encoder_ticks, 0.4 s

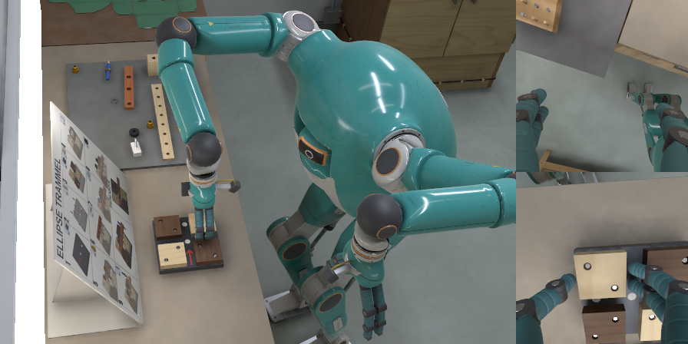R joints 129 35 -93 95 104 -74 11, 459 47 33, 0 1 -100, 28 96 1, 63, tips 0 -41 145, 12 39 147, -12 39 147. L joints 68 133 -30 106 -53 95 -78, 353 463 238, 0 0 -100, 0 -100 0, 126, tips 0 75 145, 12 -74 147, -12 -74 147. Torso joints 376. Base. Camera 929 986 1339, -37 -57 -73, -89 46 9
3520,2444,994,3127,3235,1200,2168,63,0,-41,145,12,39,147,-12,39,147,2817,3557,1707,3259,1449,3125,1163,126,0,75,145,12,-74,147,-12,-74,147,376,0,0,2048

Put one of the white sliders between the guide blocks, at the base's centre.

3544,2462,1005,3131,3260,1180,2158,40,0,-29,145,12,27,147,-12,27,147,2818,3558,1708,3258,1450,3127,1163,126,0,75,145,12,-74,147,-12,-74,147,375,0,0,2048
